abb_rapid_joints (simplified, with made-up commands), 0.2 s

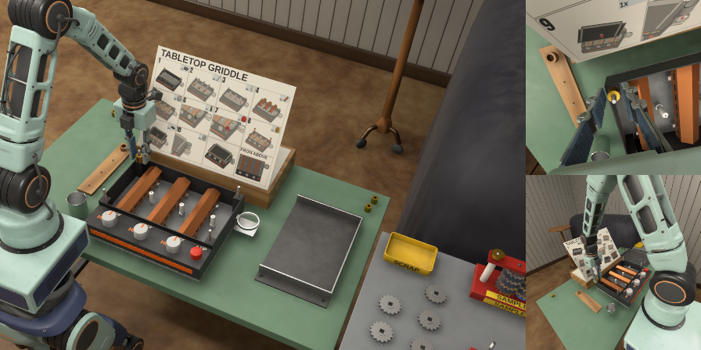R joints 1 24 -7 121 5 35 -8, 433 -49 109, 0 0 -100, -4 -100 0, 30. Torso joints 404. Base. Camera -608 -727 1241, 69 20 -70, 35 -93 8
MoveAbsJ [0.6,23.9,-7.1,121.1,4.7,35.4,-8.4], v10, fine, tool0;
g_MoveTo 30.1;
Set_torso [404.4];
Set_base [0.0,0.0,0.0];

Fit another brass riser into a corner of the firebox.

MoveAbsJ [0.3,21.5,-7.4,120.5,4.1,38.2,-7.9], v100, fine, tool0;
